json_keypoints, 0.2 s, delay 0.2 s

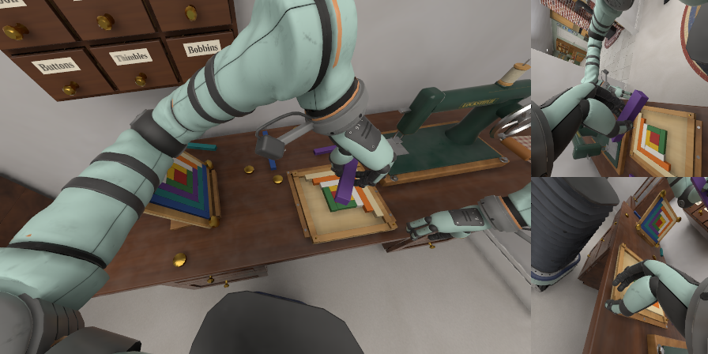R 399 -305 76, 0 0 -100, 0 100 0, 26, tips 13 20 104, 20 59 105, 6 59 105. L 393 -75 276, 24 -6 -97, 28 96 1, 15, tips 13 -24 104, 20 -52 105, 5 -51 106. Base. Head 11 41. Camera 207 15 512, 56 15 -82, 19 -98 -5
{"right": {"points": [399.3, -304.7, 196.0, 398.9, -327.4, 76.0, 398.8, -281.8, 76.0], "thumb": [12.7, 20.5, 104.2], "index": [20.4, 58.9, 105.2], "middle": [5.7, 58.5, 105.1]}, "left": {"points": [364.7, -68.1, 392.3, 398.3, -58.4, 276.3, 388.7, -91.5, 275.8], "thumb": [13.2, -24.3, 104.0], "index": [19.8, -51.5, 105.4], "middle": [4.5, -51.3, 105.6]}, "base": [0.0, 0.0, 0.000], "head": [0.200, 0.722]}

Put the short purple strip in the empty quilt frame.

{"right": {"points": [399.2, -304.4, 196.2, 398.9, -327.0, 76.1, 398.8, -281.4, 76.2], "thumb": [12.4, 20.7, 104.3], "index": [20.3, 57.8, 105.2], "middle": [5.6, 57.7, 105.1]}, "left": {"points": [387.1, -106.8, 321.4, 418.6, -117.7, 205.6, 406.0, -134.0, 205.5], "thumb": [14.0, -39.8, 99.3], "index": [18.4, -42.5, 102.4], "middle": [4.4, -44.4, 103.0]}, "base": [0.1, -0.1, 0.000]}
